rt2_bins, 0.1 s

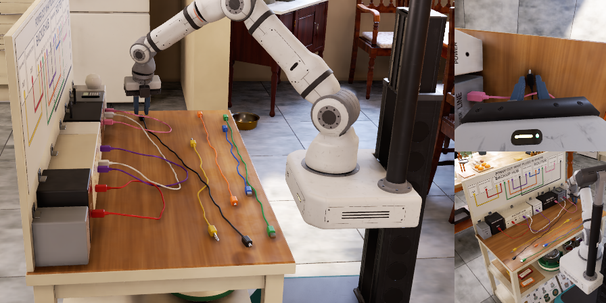R 599 -389 793, 6 -25 -97, -98 -21 0, 22. Base. Camera 555 1654 1471, -11 -92 -37, -99 11 3

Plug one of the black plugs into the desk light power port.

0 128 130 125 128 128 128 204 128 128 128
